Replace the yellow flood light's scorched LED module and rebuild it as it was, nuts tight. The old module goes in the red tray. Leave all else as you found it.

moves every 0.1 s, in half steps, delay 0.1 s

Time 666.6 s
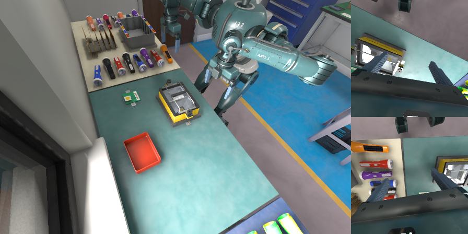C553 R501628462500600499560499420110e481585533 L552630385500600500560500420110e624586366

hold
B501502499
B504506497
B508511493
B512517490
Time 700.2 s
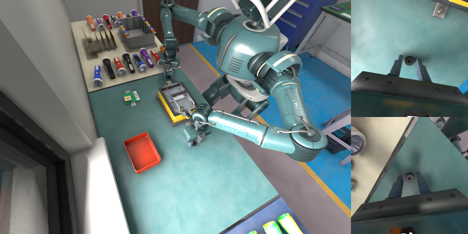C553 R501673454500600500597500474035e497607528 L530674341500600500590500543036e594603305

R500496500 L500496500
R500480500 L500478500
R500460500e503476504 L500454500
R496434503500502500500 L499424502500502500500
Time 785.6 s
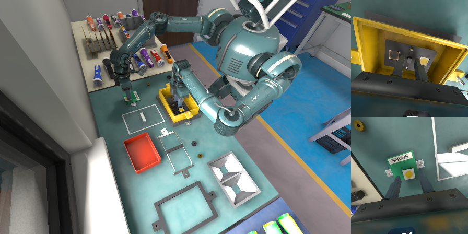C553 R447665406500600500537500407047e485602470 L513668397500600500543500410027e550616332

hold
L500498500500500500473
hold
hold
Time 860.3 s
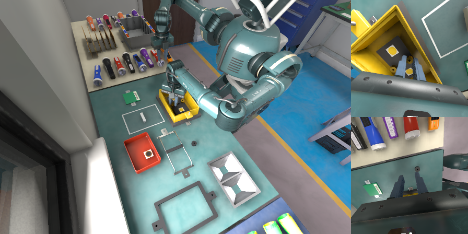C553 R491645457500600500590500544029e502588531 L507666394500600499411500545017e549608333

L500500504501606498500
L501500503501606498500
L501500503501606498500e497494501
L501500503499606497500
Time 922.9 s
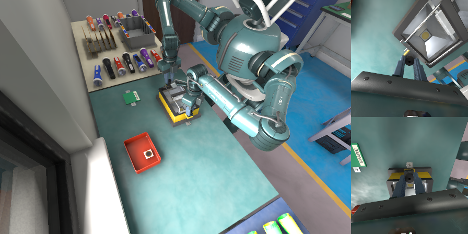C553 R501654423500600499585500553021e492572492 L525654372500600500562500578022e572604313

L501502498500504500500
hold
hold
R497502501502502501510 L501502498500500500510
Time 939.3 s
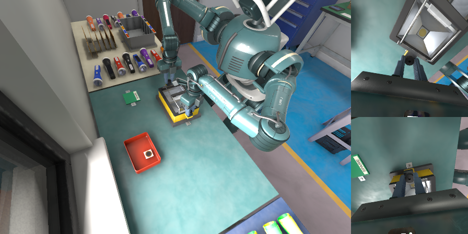C553 R501655423500600500590500543021e492572491 L525655371500600500570500572023e573604313

R497500501502500501510 L500502500500502500510
R497500501502500501508 L500502500501500498507
L500502500500500500500
hold
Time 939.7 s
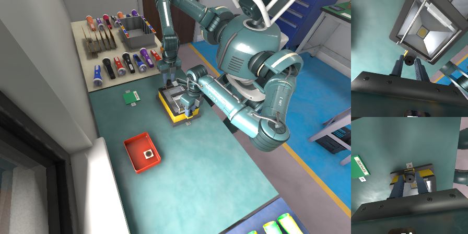C553 R501655423500600500590500543029e492572491 L525655371500600500570500571030e573604313

R500500500500492500500 L500498500500492500500
R500500500500452500500 L500498500500454500500
R502500501500412500500 L500500500500412500500e499490502
R502500501501392498500 L500500500500392500500
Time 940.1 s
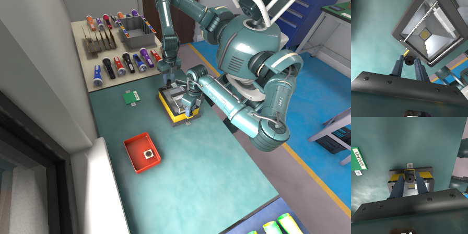C553 R501655423500600500578500563029e491573492 L525655371500600500552500585030e573604313

R501500498501388498500 L500500500500388500500
R499500497500388500500e493518501 L500500500500388500500
R500500500500388500500 L500500500500388500500
R502500501501388498500 L500500500500388500500
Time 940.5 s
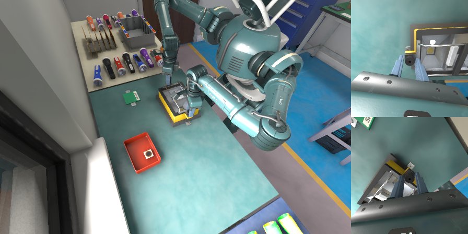C553 R501654423500600500506500600029e489577493 L525655371500600500472500596030e573603313

R500502500501390498500e495514502 L500500500500390500500e500492500
R500500500500390500500 L500500500499390502500
R500500500500396500500 L500500500499396502500
R500500500500434500500 L500500500500434500500
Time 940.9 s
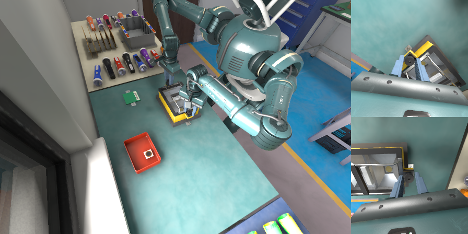C553 R501654423500600500432500573029e488580494 L525655371500600500411500546030e573602313

R500500500500476500500 L500500500500474500500
R500500500500496500500 L500500500500496500500
hold
hold
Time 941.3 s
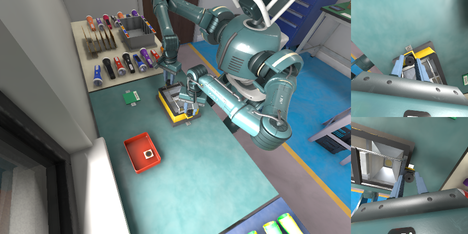C553 R501655423500600500418500558029e488582494 L525655371500600500404500527030e573602313

R500500500500500500471 L500500500500500500470
hold
hold
hold
R499500502502526501500 L500500500500526500500
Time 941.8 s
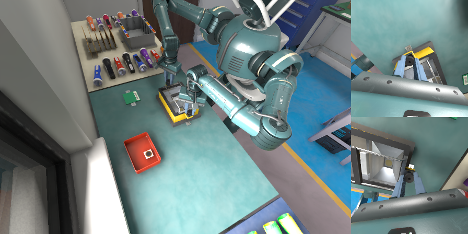C553 R501655423500600500418500558022e488582494 L525655371500600500404500527021e573602313

R499500502500570500500 L500500500500570500500e499496502
R499500502499600502500e508478497 L500500500501600498500
R497500501499612502500 L500500500499610497500
R497500501499614502500 L503500499499614497500
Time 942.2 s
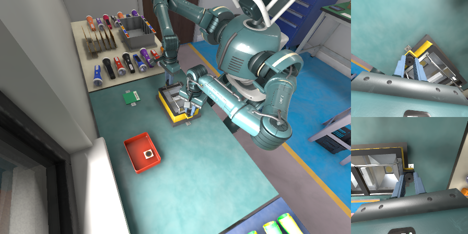C553 R501655423500600500449501586022e488580494 L525655371500600500423500564021e573602313

R497498501501614503500 L503500499499614497500
R497498501501614503500 L503500499498616499500
R497498501501616503500e510476494 L503500499498616499500e500498500
R496498500501616503500 L503500499498616499500
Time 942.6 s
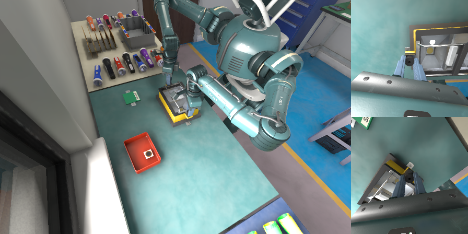C553 R501655423501600500528500596022e489577493 L525655371500600500494500600021e573604313

R495498502499618502500 L503500499498618499500
R498498499499596502500 L503500499498598499500
R499498497500550500500 L502500501498554499500
hold
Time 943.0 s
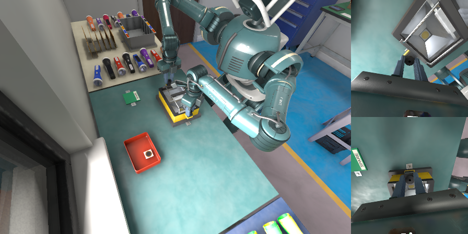C553 R501655423500600500586500551022e491573492 L525655371500600500563500578023e573604313

L499500502500510500500
R498498495497512501500
hold
hold
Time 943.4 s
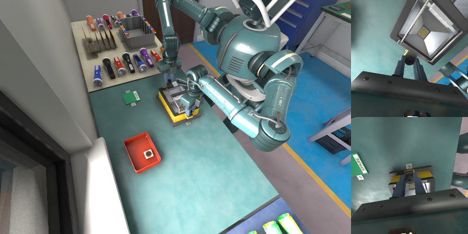C553 R501655423500600501588500548021e491573492 L525655371500600500568500573022e573604313

R498498495497512501510 L499500502500506500510
hold
hold
R500500500500504500500
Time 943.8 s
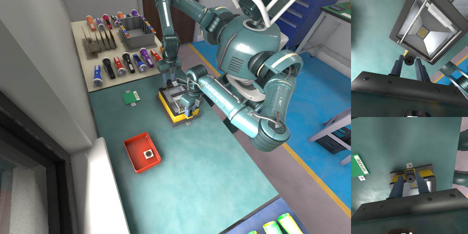C553 R501654423500600500590500544031e491573492 L525655371500600500570500572032e573604313

R500490500 L500488500500496500500
R499470502 L501470498500486500500
R491454518 L507454486500480500500
R481448544e518484560 L518450462500480500500e540472481
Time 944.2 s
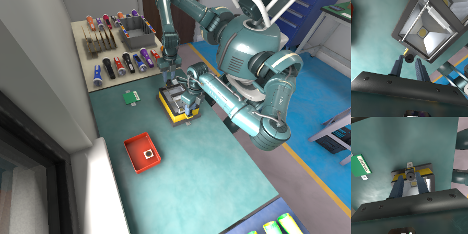C553 R500650423500600500590500543031e492571492 L525651371500600500565500576032e573603313

R470452568500500500540e523492582 L529456445500478500540
R461464586500500500540e525508596 L533468436500474500540
R458478593501500498540 L532480433500470500540
R456482592501500498540 L532484433500466500540
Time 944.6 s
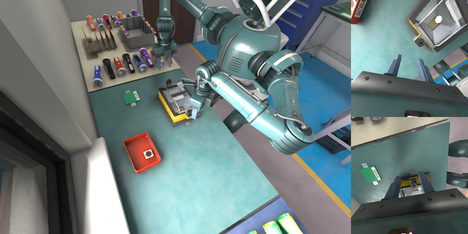C553 R493641439500600499590501543051e497571509 L531642359500600500551500586047e584599308

R462486579502500501540 L533488431501464498540
R471490560502500501540 L532488433501464498540
R483494536502500501536 L528490442500468500540
R492498516 L521492457498476499500
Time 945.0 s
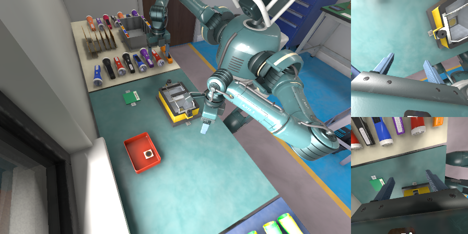C553 R486639454500600499590500543087e502577525 L538639344500600501526499596083e598600305

L512496475498486499500
L505498489
hold
hold
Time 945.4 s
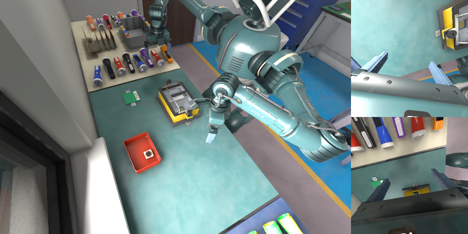C553 R486638455500600500590500543109e503578527 L540639340500600500518500598110e604600304

hold
hold
hold
hold
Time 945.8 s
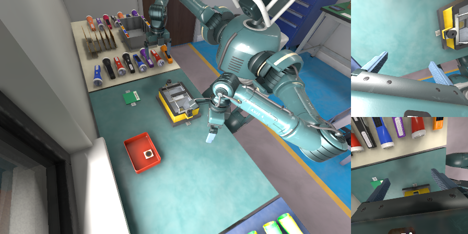C553 R486639455500600500590500543109e503578527 L540639340500600500518500598110e604600304

hold
hold
hold
hold
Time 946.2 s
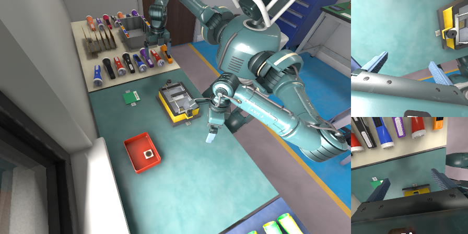C553 R486639455500600500590500543109e503578527 L540639340500600500518500598110e604600304

done
